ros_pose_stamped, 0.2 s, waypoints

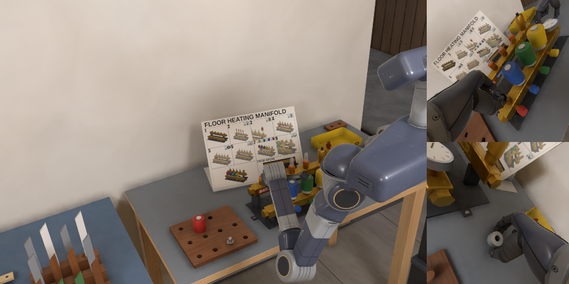R 518 -343 0, 0 0 -100, 90 43 0, 40, tips 14 19 124, 24 75 126, 6 74 125, -10 40 66, -22 39 60. L 479 115 103, 9 -7 -99, -82 57 -12, 3, tips 15 -34 124, 16 -58 126, 6 -45 63, -11 -43 56, -22 -42 51. Base. Camera -565 955 1129, 75 -42 -51, -53 -85 -7
right_pose: {position: {x: 0.5180, y: -0.3433, z: -0.0004}, orientation: {x: -0.532, y: -0.846, z: -0.001, w: 0.001}}
right_gripper: {position: 0.0404}
right_thumb: {thumb_x: 0.0145, thumb_y: 0.0191, thumb_z: 0.1243}
right_index: {index_x: 0.0241, index_y: 0.0745, index_z: 0.1259}
right_middle: {middle_x: 0.0063, middle_y: 0.0743, middle_z: 0.1250}
right_ring: {ring_x: -0.0102, ring_y: 0.0404, ring_z: 0.0661}
right_little: {little_x: -0.0215, little_y: 0.0386, little_z: 0.0600}
left_pose: {position: {x: 0.4787, y: 0.1145, z: 0.1025}, orientation: {x: -0.463, y: 0.885, z: -0.052, w: 0.027}}
left_gripper: {position: 0.0027}
left_thumb: {thumb_x: 0.0149, thumb_y: -0.0341, thumb_z: 0.1243}
left_index: {index_x: 0.0157, index_y: -0.0584, index_z: 0.1256}
left_middle: {middle_x: 0.0065, middle_y: -0.0452, middle_z: 0.0626}
left_ring: {ring_x: -0.0105, ring_y: -0.0427, ring_z: 0.0558}
left_little: {little_x: -0.0222, little_y: -0.0422, little_z: 0.0509}
base: {forward: 0.0000, left: 0.0000, turn_left: 0.000}

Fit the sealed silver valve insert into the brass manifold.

right_pose: {position: {x: 0.5176, y: -0.3433, z: -0.0003}, orientation: {x: -0.532, y: -0.846, z: -0.001, w: 0.001}}
right_thumb: {thumb_x: 0.0146, thumb_y: 0.0188, thumb_z: 0.1243}
right_little: {little_x: -0.0213, little_y: 0.0386, little_z: 0.0601}
left_pose: {position: {x: 0.4826, y: 0.1124, z: 0.0996}, orientation: {x: -0.463, y: 0.886, z: -0.009, w: 0.007}}
left_gripper: {position: 0.0000}
left_thumb: {thumb_x: 0.0151, thumb_y: -0.0423, thumb_z: 0.1221}
left_index: {index_x: 0.0169, index_y: -0.0490, index_z: 0.1226}
left_middle: {middle_x: 0.0065, middle_y: -0.0452, middle_z: 0.0625}
left_ring: {ring_x: -0.0107, ring_y: -0.0430, ring_z: 0.0556}
left_little: {little_x: -0.0218, little_y: -0.0422, little_z: 0.0508}
base: {forward: -0.0001, left: -0.0001, turn_left: 0.000}
